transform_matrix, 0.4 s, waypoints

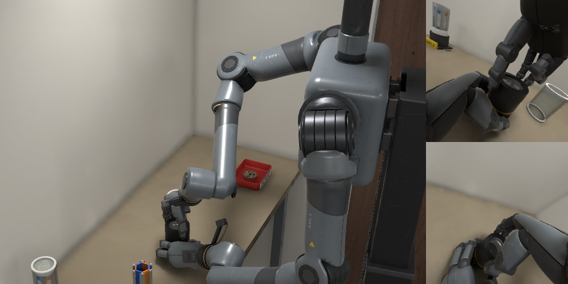R 454 -3 89, -1 1 -100, 66 -75 -2, 64, tips 17 5 124, 27 85 125, 6 86 124, -14 43 56. L 448 0 23, 38 -78 -51, -90 -44 0, 60, tips 17 -9 123, 27 -86 125, 6 -87 125, -14 -43 56. Camera 0 1388 1198, 22 -84 -50, -96 -26 3
right matrix: 0.750 0.661 -0.015 0.454 0.662 -0.750 0.012 -0.003 -0.003 -0.019 -1.000 0.089; gripper: 0.064; thumb: 0.017 0.005 0.124; index: 0.027 0.085 0.125; middle: 0.006 0.086 0.124; ring: -0.014 0.043 0.056
left matrix: 0.220 -0.899 0.378 0.448 -0.455 -0.437 -0.776 0.000 0.863 -0.001 -0.506 0.023; gripper: 0.060; thumb: 0.017 -0.009 0.123; index: 0.027 -0.086 0.125; middle: 0.006 -0.087 0.125; ring: -0.014 -0.043 0.056

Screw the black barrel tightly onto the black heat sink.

right matrix: 0.155 0.988 -0.016 0.455 0.988 -0.154 0.013 -0.002 0.011 -0.018 -1.000 0.089; gripper: 0.072; thumb: 0.017 0.001 0.124; index: 0.028 0.090 0.125; middle: 0.006 0.091 0.124; ring: -0.014 0.042 0.061
left matrix: 0.222 -0.899 0.376 0.448 -0.453 -0.437 -0.777 0.000 0.863 0.002 -0.504 0.023; gripper: 0.046; thumb: 0.020 -0.048 0.116; index: 0.025 -0.066 0.123; middle: 0.006 -0.065 0.120; ring: -0.013 -0.043 0.056
